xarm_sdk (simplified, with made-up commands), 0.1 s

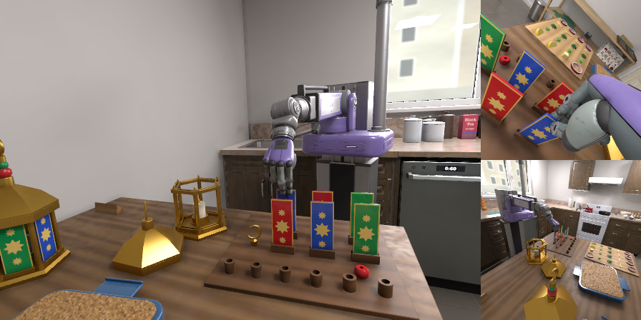R 662 96 993, 0 0 -100, 93 36 0, 0, tips 15 41 121, 23 53 121, 6 53 122, -8 29 71, -16 31 62. Base. Camera 1231 412 1200, -76 -62 -19, -62 78 -6
arm.set_servo_cartesian([661.6, 95.9, 993.4, 179.9, 0.1, 111.0])
arm.set_gripper_position(0)
arm.move_thumb(15.0, 41.1, 121.1)
arm.move_index(23.3, 53.1, 120.7)
arm.move_middle(6.3, 53.3, 122.0)
arm.move_ring(-7.9, 29.1, 71.2)
arm.move_little(-16.4, 30.7, 62.0)
base.move(0.0, 0.0, 0.0)

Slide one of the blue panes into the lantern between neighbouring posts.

arm.set_servo_cartesian([661.8, 95.8, 994.6, 180.0, 0.1, 111.0])
arm.move_thumb(25.2, 87.7, 81.5)
arm.move_index(16.9, 26.4, 105.8)
arm.move_middle(3.2, 27.0, 103.8)
arm.move_ring(-7.9, 28.1, 67.2)
arm.move_little(-16.4, 30.0, 59.2)
base.move(0.0, 0.1, 0.0)
